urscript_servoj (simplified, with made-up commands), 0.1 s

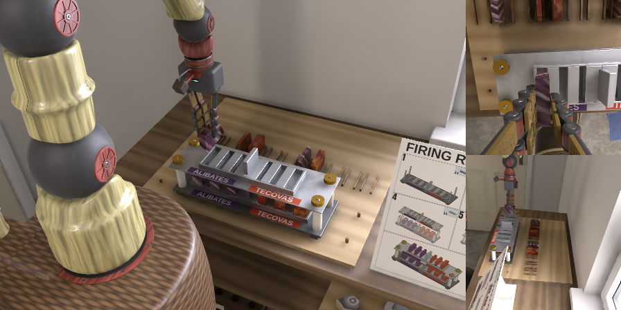R joints -5 4 41 105 -1 30 7, 479 37 208, 0 -1 -100, -3 -100 1, 17. Torso joints 324. Base. Camera -388 -516 956, 67 38 -63, 44 -90 -8
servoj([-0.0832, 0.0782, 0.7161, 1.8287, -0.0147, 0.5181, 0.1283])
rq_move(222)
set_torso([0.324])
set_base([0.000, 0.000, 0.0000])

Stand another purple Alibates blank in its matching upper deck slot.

servoj([-0.0855, 0.1060, 0.7388, 1.8209, 0.0008, 0.4736, 0.1173])
rq_move(255)
set_base([0.000, 0.000, 0.0001])
